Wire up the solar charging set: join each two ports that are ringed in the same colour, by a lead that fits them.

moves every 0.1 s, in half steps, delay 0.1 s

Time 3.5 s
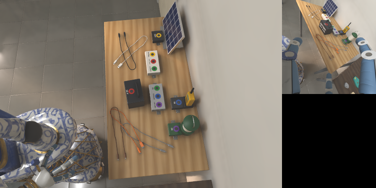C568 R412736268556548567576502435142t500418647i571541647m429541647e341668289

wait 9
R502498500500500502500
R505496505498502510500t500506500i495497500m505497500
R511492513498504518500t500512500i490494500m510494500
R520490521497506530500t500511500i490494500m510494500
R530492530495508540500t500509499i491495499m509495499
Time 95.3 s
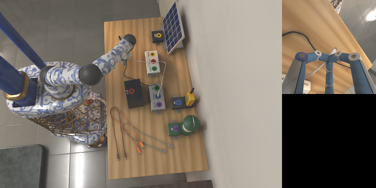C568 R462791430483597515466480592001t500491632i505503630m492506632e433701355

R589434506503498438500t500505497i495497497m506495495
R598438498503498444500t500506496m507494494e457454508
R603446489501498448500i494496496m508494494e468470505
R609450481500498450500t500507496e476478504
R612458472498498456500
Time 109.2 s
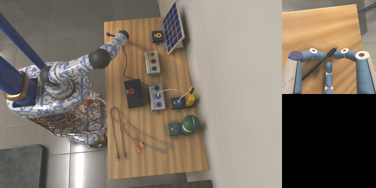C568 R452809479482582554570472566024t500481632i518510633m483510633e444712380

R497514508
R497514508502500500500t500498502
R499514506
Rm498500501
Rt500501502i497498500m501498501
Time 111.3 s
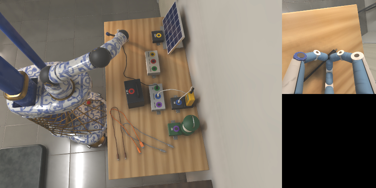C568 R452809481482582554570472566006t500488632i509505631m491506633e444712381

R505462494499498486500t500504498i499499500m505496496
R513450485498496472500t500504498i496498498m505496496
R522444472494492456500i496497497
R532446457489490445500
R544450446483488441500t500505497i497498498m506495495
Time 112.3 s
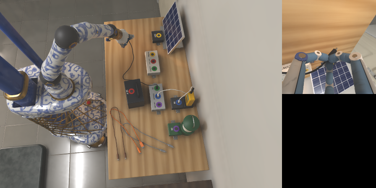C568 R472787458537585537527452584001t500490632i506503629m492506633e410678388

R573474419465492463500t500507496e464486525
R573476419463492465500e473492530
R571482422461492469500
R571486422459494469500
R570494424453494472500
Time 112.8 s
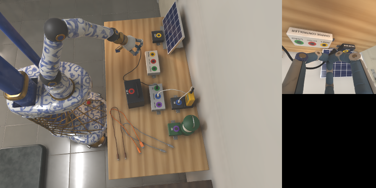C568 R491781436559579516507476597001t500491632i506503629m493507633e404676394

R568498428447494472500
R563506434444496475500
R555512445444498479500
R543522458452500484500
R533530467463500489500
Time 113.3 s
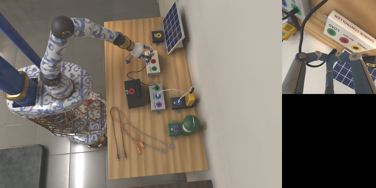C568 R506781420573567489500516599001t500491632i506503629m493507633e410680400

R520532480477500494500
R509526491490500497500t500506497i496498498m508493494
R502516496t500505497i498499499m507494495
hold
Ri497498498
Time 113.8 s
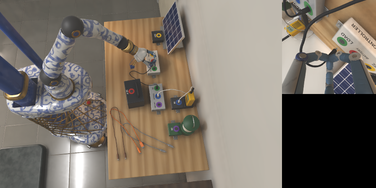C568 R511788415577560478501534594001t500491633i506503630m493507633e416687405

hold
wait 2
R498506498t500508495i494496496m510492492
R498514498500500502500t500509493i492495494m513490489
R498518498500500504500t500510493i491495493
R498520498500500504500
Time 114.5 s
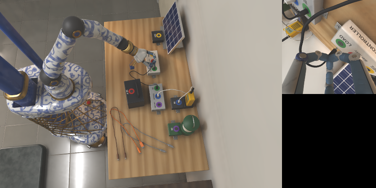C568 R511790414576561477501534594001t500491633i506503630m493506633e417688405

R496518496
R498514498500500502500
R504510500
R508508501
R508508501
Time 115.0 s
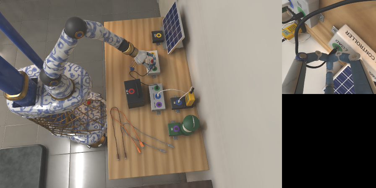C568 R511794414575562478500534594001t500491633i505503630m493506634e419689406

R506510501t500511492i490494492m514489487
R504512502t500512491i489494491m516489485
R502516500t500513490i488493489m517488483
R500518500t500514490i487492489m518487483
R498522500
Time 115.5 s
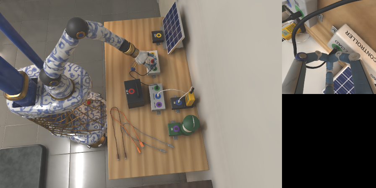C568 R512795414576561477501534594000t500491633i505503630m492506633e421691407

R498524502
R500520500
R500522500
R500524500
hold
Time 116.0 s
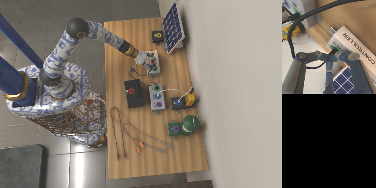C568 R511796414576561477501534594000t500490633i504502630m492506634e421691407

R500522500
R500514500
R500506500
R500504500
hold
hold
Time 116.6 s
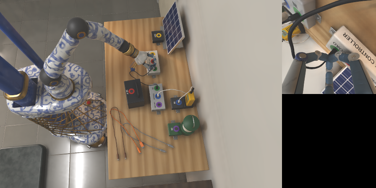C568 R511796414575562477500534594000t500491633i505503630m492506634e421691407

R500502500t500513490i489494490m517489484
R500500500t500505495i497498496m509494491
R500498500t500496499i506503501m498500497
Rt500493500i509505503m494502499
R498496500i508505503m493503499
Ri506504503
R500498500i503502501m498501501
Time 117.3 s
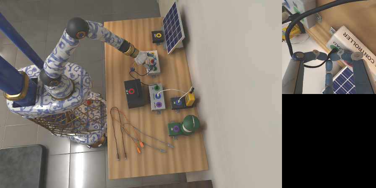C568 R511795414575562478500534594014t500484633i512507632m487508632e420690407

Ri501501500
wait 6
R496496500
R490490503
R484484503
R480478506t500498500i502501500m498501500
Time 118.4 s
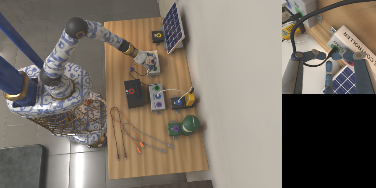C568 R510794415575562478500534594016t500484633i514508632m486508633e419690406

R477474508t500496500i504502500m496502500
R472466506502502500500
R474458498514510499500
R479452490526520498500
R482448477540532497500
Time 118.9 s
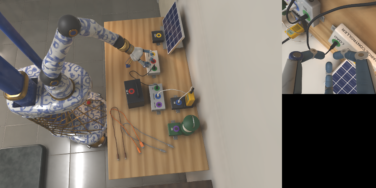C568 R503785416575563478505527596024t500480633i517510633m482510633e410682402

R485448469550540496500
R487448461556548495500
R488452455556550497500
R490454449554552497500
R489458441552552496500
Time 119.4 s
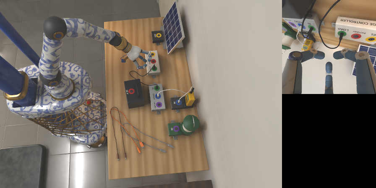C568 R499772406569570480544482588025t500480633i518510633m482510633e400673391

R488460435550552496500
R488462431548554496500
R488468427546556496500
R487472421544556496500
R487478415542556496500
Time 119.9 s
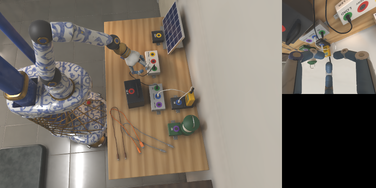C568 R496762389562576479576449541025t500480633i518510633m482510633e391669383

R488482413540558497500
R488490411538560495500
R488494409536562495500
R486500407534562493500
R488506409532562493500
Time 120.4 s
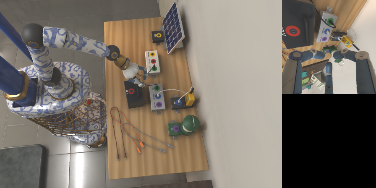C568 R493759365553581475578442477025t500480633i518510633m482510633e388668378

R488512411529562491500
R490518411527564492500
R490526413525564490500
R491532416523564488500
R491536420521564486500
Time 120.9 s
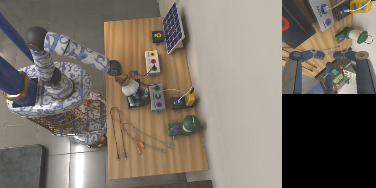C568 R489764341544584468544449426025t500480633i518510633m482510633e394670376

R491540424519566486500
R494544430517566486500
R494548434515566483500
R495552438510566481500
R495558442508566481500
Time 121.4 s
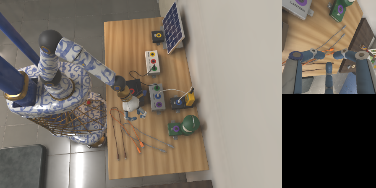C568 R487776322533585458486461409025t500480633i518510633m482510633e408676377

R499564448506562479500
R500566452504556480500
R501564460501540486500
R503560468499524490500
R504546476499512494500
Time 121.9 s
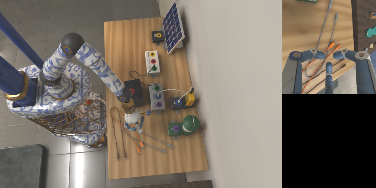C568 R486792309524582448440470426025t500480633i518510633m482510633e425688381

R503530484
R501514494
hold
hold
hold
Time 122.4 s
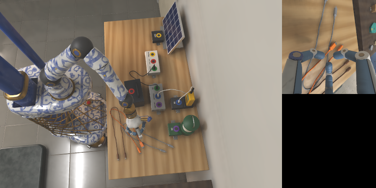C568 R487798306523582447437471428025t500480633i518510633m482510633e429691381

R497506492500492500500
R495512484500486500500
R494518478500484500500
R498524478500482502500
R500532474500482502500
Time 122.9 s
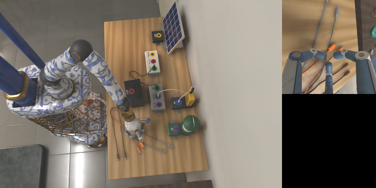C568 R486802303529582450446471421025t500480633i518510633m482510633e429691375

R504536472500484500500
R506534475
R509528483500496500500
R507520487
R505514492
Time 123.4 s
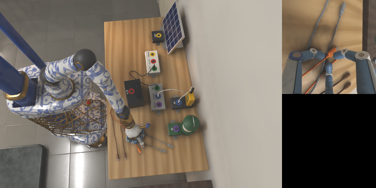C568 R488809297532582452452471417024t500480633i518510633m483510632e432696367

R503512494m499500500
R504512496500500500500
Rt500499501
R502510496t500498501m498500502
hold
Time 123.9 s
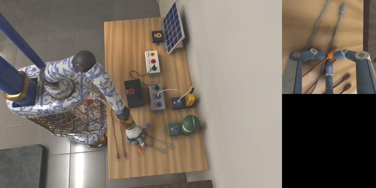C568 R488809297532582454452472417024t500480632i518510633m483510631e432696366

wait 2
R503512494t500502501i498499500m500499502
Rt500504501i496498500m502498501
Rt500504501i496498500m503498501
Rt500504501i496498500m503497501
Rt500504501i496498500m503497501
Rt500504500i496497500m503497501
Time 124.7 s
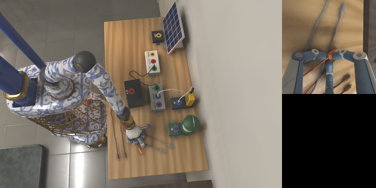C568 R488810297532582454452472417015t500485632i513508633m487509632e432696365

Rt500504500i496497500m503497501
Rt500504500i496497500m503496501
Rt500504501i500500499m503496501
R500508498t500504500m498499500
Rt500501499i497499499m501497499
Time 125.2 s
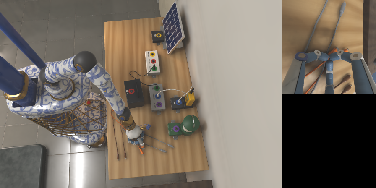C568 R488810296532582453452472417004t500491633i510505632m492507633e433696366

Rt500503497i493496497m504495496
Rt500503497i492496496m505494496
Rt500503498i494497497m504496497
Rm505495497
Rt500504498i495497498m505495496
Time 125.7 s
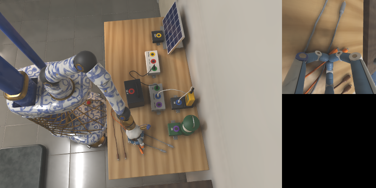C568 R488810296532582453452471417001t500491632i506504630m492507632e433697366

Rt500504497i495497497m506494495
Rt500505496i494497496m507494494
R500500500
R500492500t500506496i493496496m508493494
R500480498
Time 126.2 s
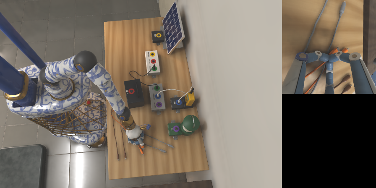C568 R488810296532582453452471417001t500491632i506503630m492507632e432696366

R498472498t500505497i494497497m507494495
R500470500i495498497m506495495
R500474502t500505497
R500482500
hold
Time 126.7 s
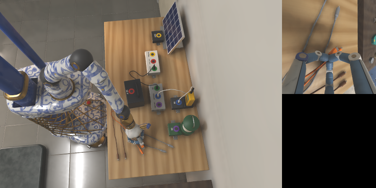C568 R488804296532582453452471417001t500491632i506503631m492506633e429692366

hold
hold
hold
R502484504505506494500
R505466510513514487500
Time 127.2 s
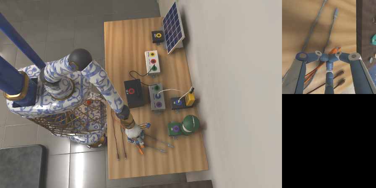C568 R488803296532582453452472417001t500491632i506503631m492506633e427691365

R505458516520524480500
R510458523530532473500
R517458535537540467500
R522456546543546464500
R529458558547546466500t500506496i494497496m507494494
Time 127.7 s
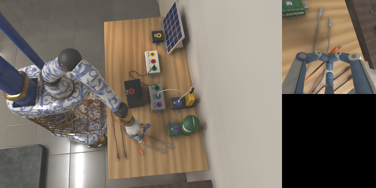C568 R492792303540584463427505432001t500491632i506503631m492506633e416683361

R532460564547546468500i493496495m508493493
R536464571550546470500t500507496m509493493
R539470579552546471500
R541474579552546473500
R539480579552544475500t500507495i492496494m509493492e490496497
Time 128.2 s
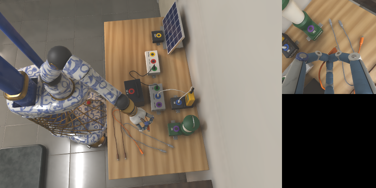C568 R501783322551584480414548480000t500491633i506503631m493506633e411679361

R539484581554544477500e493498493
R539488575556544479500
R536494571557544483500
R534500563559544485500e507508483
R529506556559542485500t500506496i493496495m508493493e505512465
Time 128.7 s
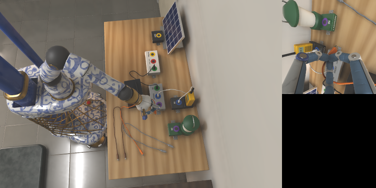C568 R511780340561579495427558536000t500492633i506503631m493506633e410679360

R524514544555538487500t500505497i495497497m506494495e503520440
R517522533545530492500
R514528523534520495500i494497496m507494494
R509528513518510496500m506494494
R505524506508504497500
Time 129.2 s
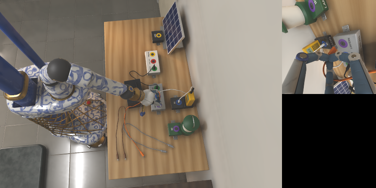C568 R516784352568573508449539577000t500492633i506503631m493506634e412685347

hold
R500504502
R500500502500500500500
R500500500
hold
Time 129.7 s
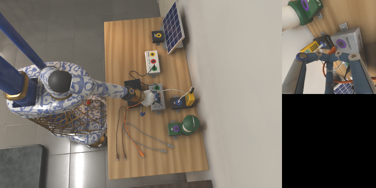C568 R517787353569572509451536579000t500491633i506503631m493506633e412689339

hold
hold
R498506500504500502500
R498512498508500505500
R498514496513502507500
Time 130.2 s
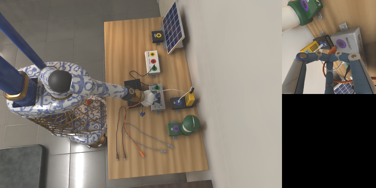C568 R517787353569572510451535580000t500491633i506503631m493506633e412689339

R498512498512502505500
R496510498508500505500
R498508498506500503500
hold
hold
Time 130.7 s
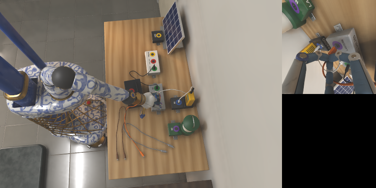C568 R516791352565574516450525583000t500491633i506503631m493506633e415689342

hold
hold
R500502502
R502504502498500502500
R504506504
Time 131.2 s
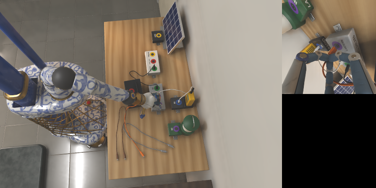C568 R516791353565574516450525583000t500491633i506503631m493506633e416689343

R505504506
R502504502
R502502502
hold
R500502500
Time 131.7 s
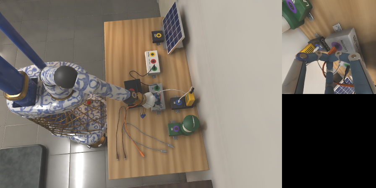C568 R517792353565575516450526583000t500491633i506503631m493506633e417690344

R498504498
hold
Rt500507496i493496495m508493493
R500504500t500507495i492496494m509493492
Rt500508494i491495493m510492491
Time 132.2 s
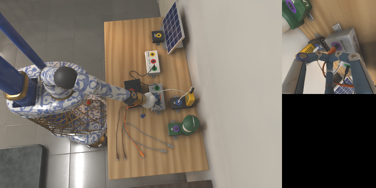C568 R517792353565575516450526583000t500492633i506503631m493506633e416690343

hold
Rt500509493i489494491m512491489
R500508498t500513490i485492487m516489484
R500514498i485491486m517488483
R498518500t500514490
R498522500
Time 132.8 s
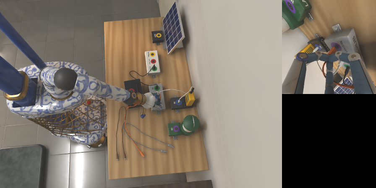C568 R517793353565574516450526583000t500492632i505503631m493506633e416691341

R498524500
R500524498
R498520500
R500522500
R500522500
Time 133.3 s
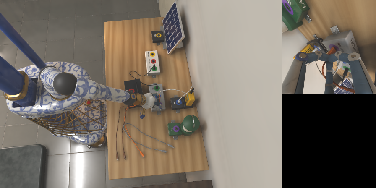C568 R516795353565574516450526583000t500491633i505502631m492506633e416693338

R500518500
R500510500
R500502500
R500500500
hold
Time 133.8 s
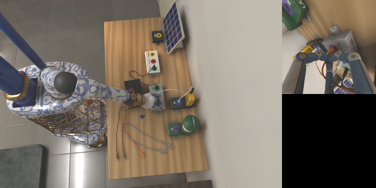C568 R516795353565575516450526583000t500491633i505503631m492506634e416692340

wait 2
Rt500509493i490494491m513491488
Rt500500497i500500498m502497495
R500500500t500493500i508505501m495502499
Rt500492500i509506501m494502499
Ri508505502m493503500
Rt500498500m494502500
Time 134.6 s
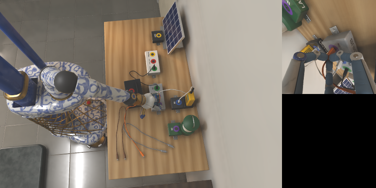C568 R516795353564575516450525583009t500486632i510506631m489507632e416692340

Rm496502501
Rm497501501
R500498500
hold
R500496502m499500501
